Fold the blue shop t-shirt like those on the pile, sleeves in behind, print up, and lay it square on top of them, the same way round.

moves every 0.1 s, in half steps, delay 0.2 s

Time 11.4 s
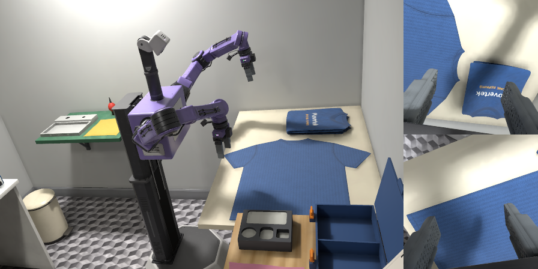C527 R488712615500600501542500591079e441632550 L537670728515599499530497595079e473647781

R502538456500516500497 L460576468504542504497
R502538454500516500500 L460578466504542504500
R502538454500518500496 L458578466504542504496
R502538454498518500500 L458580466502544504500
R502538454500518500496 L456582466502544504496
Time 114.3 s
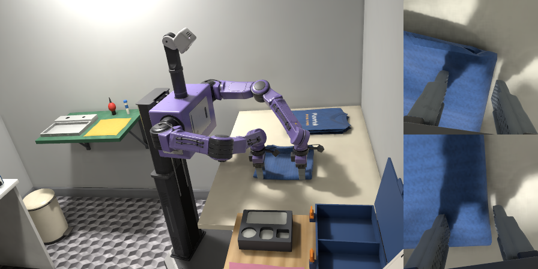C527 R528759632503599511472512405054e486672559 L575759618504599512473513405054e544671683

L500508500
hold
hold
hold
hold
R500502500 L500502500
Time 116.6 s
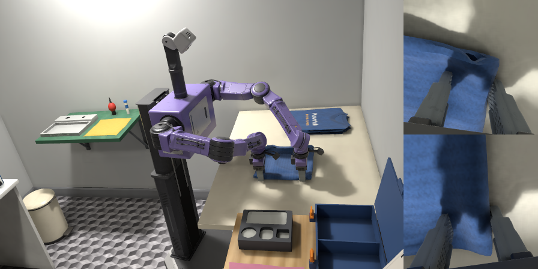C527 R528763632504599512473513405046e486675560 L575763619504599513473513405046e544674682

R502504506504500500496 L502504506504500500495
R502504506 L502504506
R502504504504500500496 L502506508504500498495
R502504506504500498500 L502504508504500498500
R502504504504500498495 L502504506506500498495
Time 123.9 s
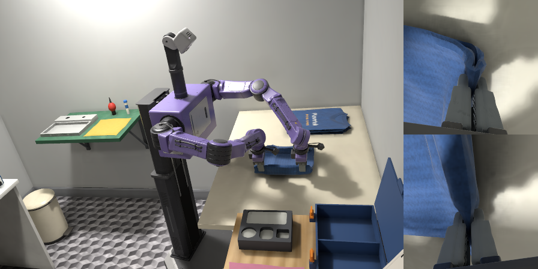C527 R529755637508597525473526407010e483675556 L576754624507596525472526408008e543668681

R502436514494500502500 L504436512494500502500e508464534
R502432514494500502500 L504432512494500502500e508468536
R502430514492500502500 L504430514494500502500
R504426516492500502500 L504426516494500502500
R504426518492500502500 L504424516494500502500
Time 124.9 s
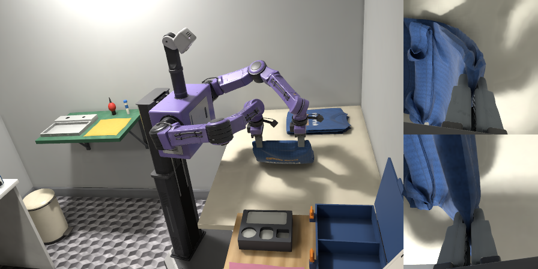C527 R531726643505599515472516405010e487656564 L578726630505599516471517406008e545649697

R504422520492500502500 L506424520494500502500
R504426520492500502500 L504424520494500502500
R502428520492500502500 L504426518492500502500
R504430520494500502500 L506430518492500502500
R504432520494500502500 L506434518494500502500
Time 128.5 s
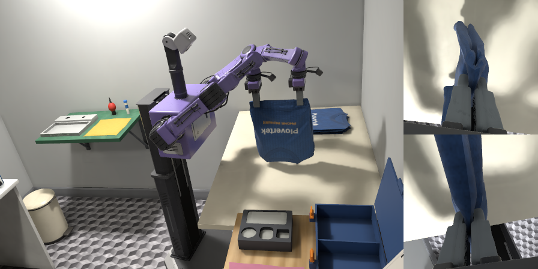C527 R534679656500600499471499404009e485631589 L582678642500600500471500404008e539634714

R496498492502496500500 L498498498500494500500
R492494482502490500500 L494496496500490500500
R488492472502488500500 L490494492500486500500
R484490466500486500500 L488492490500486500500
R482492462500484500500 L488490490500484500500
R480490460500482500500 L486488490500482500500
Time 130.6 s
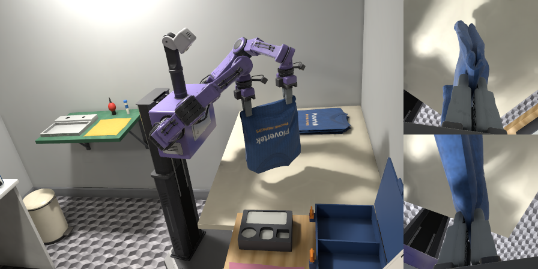C527 R519670617501600500533500406009e463628555 L565670633500600500533500406008e530621709

R488500440500472500500 L464498482500472500500
R488500442500474500500 L464500482500472500500
R490498446498474500500 L466498482500474500500
R490500450498476500500 L466500484500476500500
R492498454500476500500 L468500484500478500500
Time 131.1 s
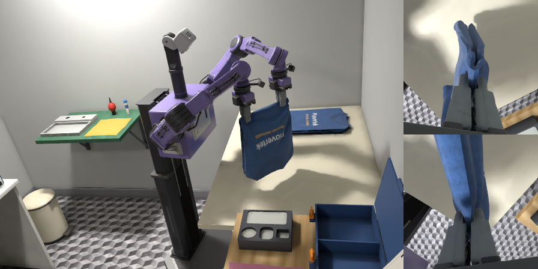C527 R516670603500600501553500415009e454630547 L557670629500600500553500415008e526617707

R492500456500478500500 L470500486500478500500
R494498460500480500500 L472498486500480500500
R496500464498482500500 L474498488500482500500
R496500470498484502500 L476500488500484500500
R496500474500486502500 L478500490500486500500
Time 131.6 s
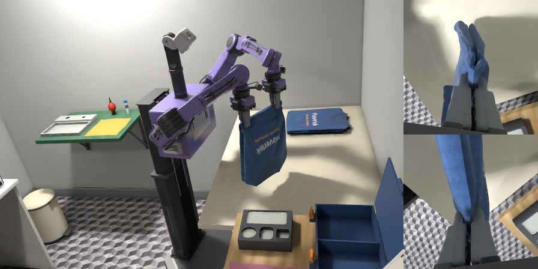C527 R514670592501600501568500426009e447632543 L550670625500600500567500426008e522614704

R498498478500488500500 L482500492500488500500
R498498484 L488498494
hold
L500498500500498500500
hold
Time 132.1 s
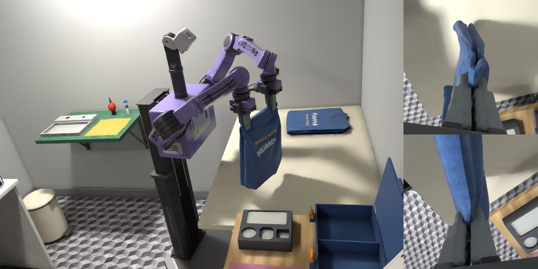C527 R513670586500600500575500434009e444632541 L546670623500600500574500433008e519612703

hold
L500500500
hold
hold
hold
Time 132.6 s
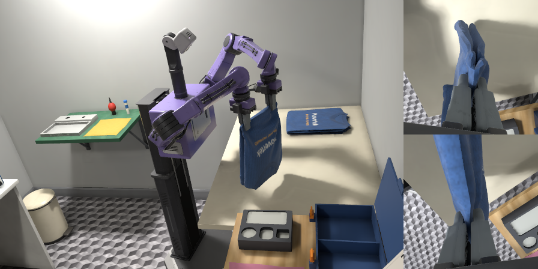C527 R513670586500600500575500434009e444632541 L546670623500600500575500434008e519612702

hold
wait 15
Le482490492
Le466480486
Le458476482
hold
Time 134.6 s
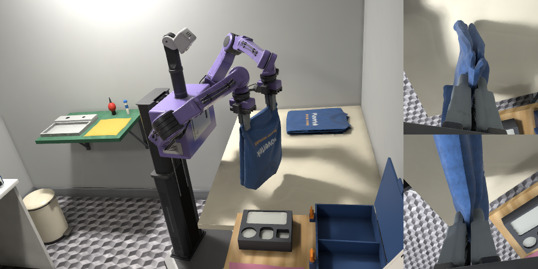C527 R513670586500600500575500434009e444632541 L546670623500600500575500434008e518612702

hold
hold
hold
B500500501
B500500504
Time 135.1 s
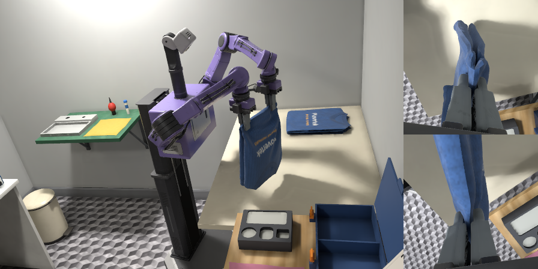C527 R513670586500600500575500434009e444632541 L546670623500600500575500434008e513609700

B500500510
B500500517
B500500524
R502500504 B500500530
L500500504 B500500536
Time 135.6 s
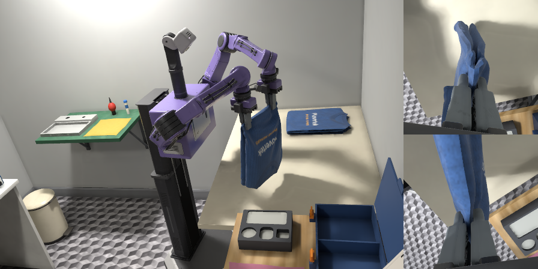C527 R515670588500600500577500436009e447632542 L547670625500600500577500436008e512609702

L500500504500498500500 B500500542
B500500548
B500500553
B500500558
B500500563
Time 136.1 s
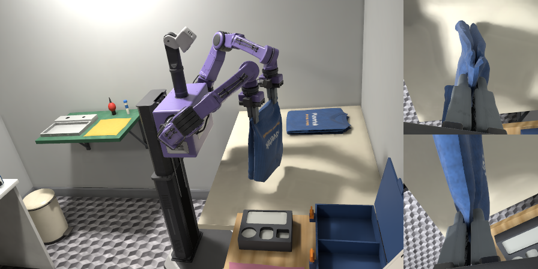C527 R525670600500600500585500447009e464632544 L551670641500600500585500447008e506609712

R500498502500498500500 B500500568
B500500572
B500500576
B500500579
L498498502 B500500582
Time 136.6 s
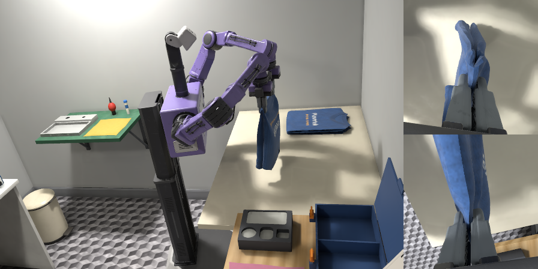C527 R537670622500600500595500469009e491632554 L553670669500600500595500469008e493609727

B500500584
B500500586
B500500587
B500500588
B500500588
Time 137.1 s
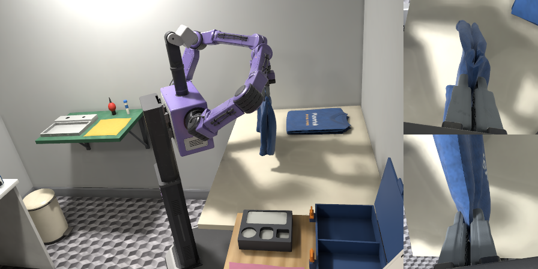C527 R545670654500600500600500498009e521632576 L546670704500600500600500498008e471609741

B500500588
R498500500 B500500588
B500500587
B500500585
B500500582
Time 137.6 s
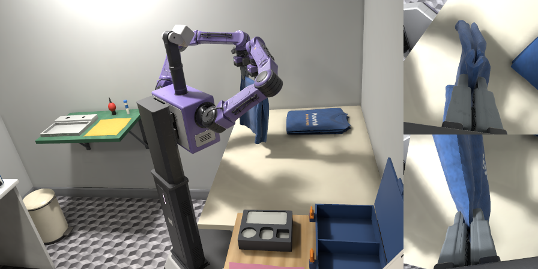C527 R543670686500600500596500527008e544632607 L530670734500600500596500527008e444609749

B500500579
B500500576
B500500572
B500500568
B500500564
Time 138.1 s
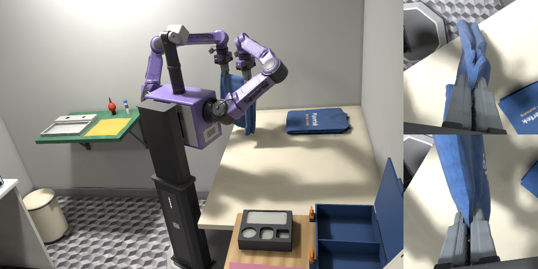C527 R530671720500600500582500557008e556632642 L502670760500600500582500557008e419609747

B500500559
B500500554
R502498498 B500500548
L502500498 B500500542
B500500536
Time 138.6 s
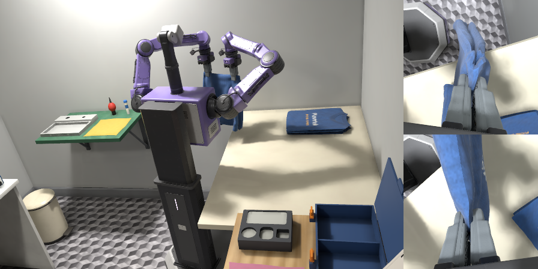C527 R514671740500600500567500574008e558632669 L478670773500600500567500574008e400609741

B500500530
B500500524
R500500498 B500500517
R502500498 L502498500 B500500510
B501500504
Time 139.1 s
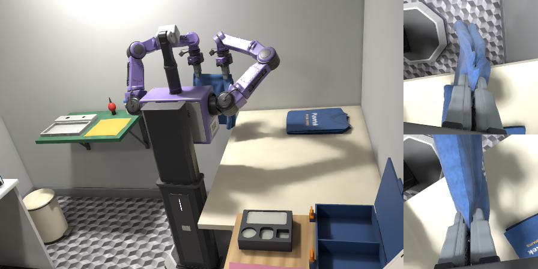C527 R504670749500600500557500582008e556632685 L464670777500600500558500582008e391609736

B510500500
B525500499
B541500499
B551500500
B555500500
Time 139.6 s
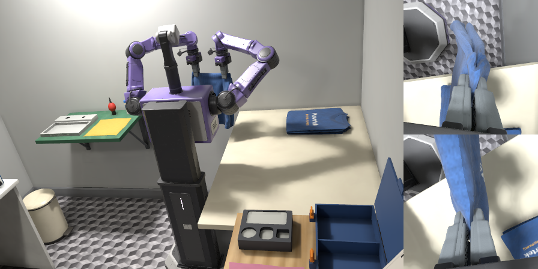C527 R504670752500600501556499583008e557632691 L463669780500600501556499583008e391609740

B552500500
B543500500
B529500500
B513500499
B503500495
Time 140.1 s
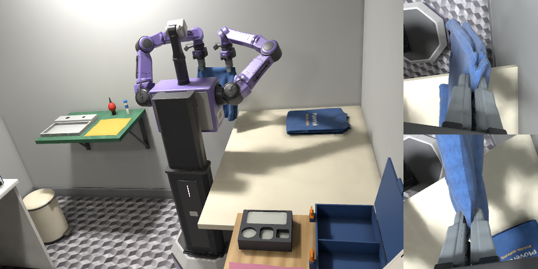C527 R513671780500600500556501583008e565632716 L472671808500600499556501583008e399609765

B501500488
B504500479
L504502502 B507500470
R506502504 B510500462
B512500455
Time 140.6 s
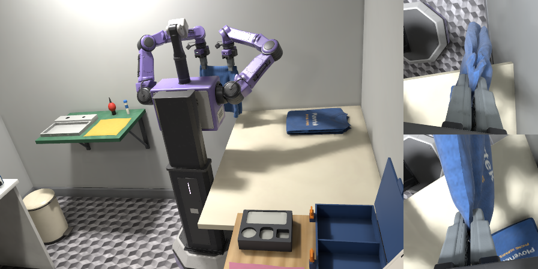C527 R516670780500600501558500581008e567632716 L476670809500600501559499581008e403609770

R502500496500502500500 B513499447
L500498496500502500500 B514499440
B516499434
B518499430
R502500502 L502500502 B519499425
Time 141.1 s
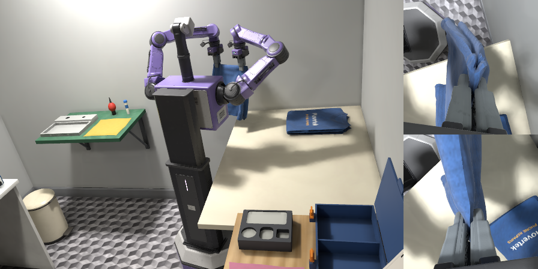C527 R532670773500600500572500569008e571632700 L498670808500600500572500570008e419609782

B519499421
B520499418
B521498415
L500498496 B521498414
B521498414
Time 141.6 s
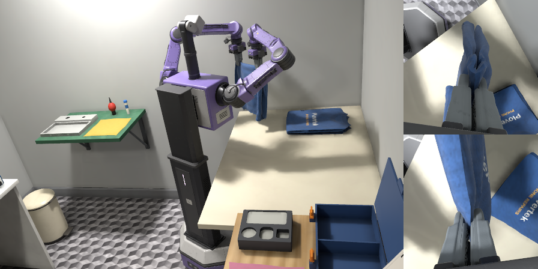C527 R554671755500600500588500547008e572633675 L532670799500600500588500547008e448609795

B521498416
R498498498 B521498417
B520498420
B519498424
B517498428
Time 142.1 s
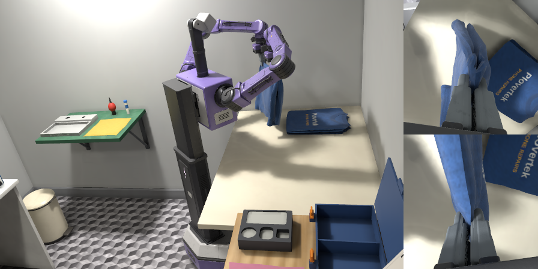C527 R572671729500600500598500517008e564633647 L564670777500600500598500517008e484609799

B516499433
B515499438
L498498502 B514499444
R500500502 B512499451
B510499459
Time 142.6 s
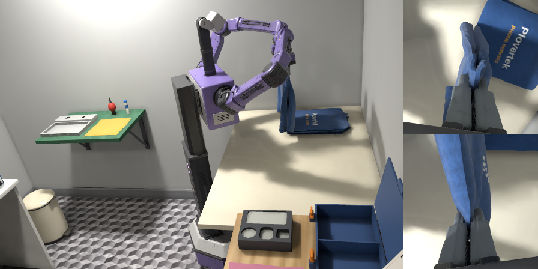C527 R580670703500600500600500491008e551632626 L585670752500600500600500492008e513609795

L498500502 B508499467
B506499475
R498498502 B504499484
R498498504 L498498504 B502499492
hold
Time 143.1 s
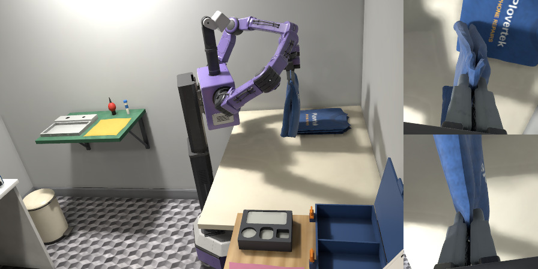C527 R582671689500600500597500477008e542633617 L594670736500600500597500477007e528609789

hold
hold
hold
hold
B500500500
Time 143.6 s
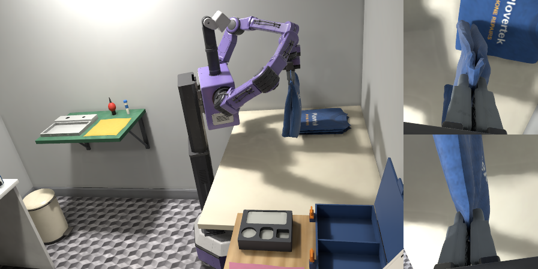C527 R582670688500600500597500476008e542632616 L594670735500600500597500476007e529609788

hold
hold
hold
hold
hold
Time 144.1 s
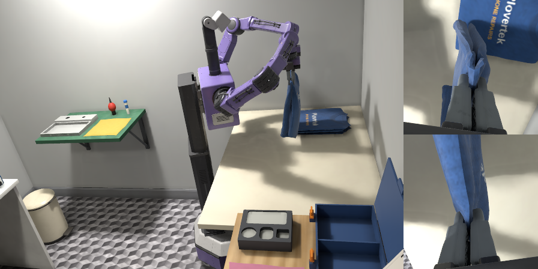C527 R582670688500600500597500476008e542632616 L594670735500600500597500476007e529609788

hold
hold
hold
hold
hold
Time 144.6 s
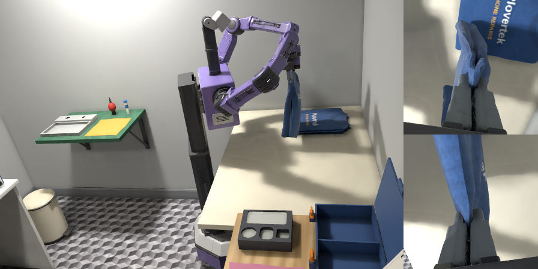C527 R582670688500600500597500476008e542632616 L594670735500600500597500476007e529609788

hold
hold
hold
hold
hold
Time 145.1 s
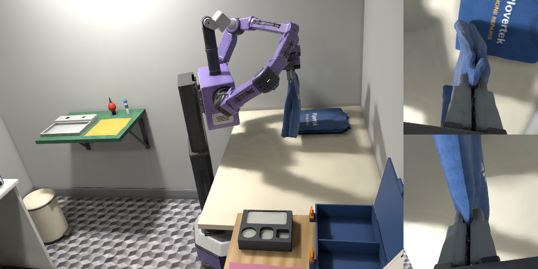C527 R582670688500600500597500476008e542632616 L594670735500600500597500476007e529609788

hold
hold
hold
hold
hold
